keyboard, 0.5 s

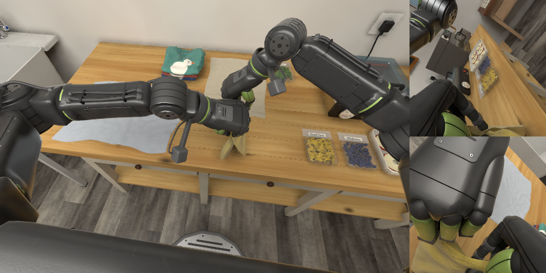R 96 422 369, 21 98 2, -97 21 14, 0, tips 15 30 124, 17 47 124, 6 45 63, -10 43 56, -22 41 51. L 81 420 287, 24 92 31, -97 21 13, 3, tips 14 -27 124, 18 -44 123, 6 -45 64, -10 -43 57, -22 -42 52. Base. Head 8 56. Camera 1427, 0 83 55, 100 0 0

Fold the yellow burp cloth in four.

R> a15 f17 w2 k1 l9 x1 L> a15 f16 w2 k1 l9 x3
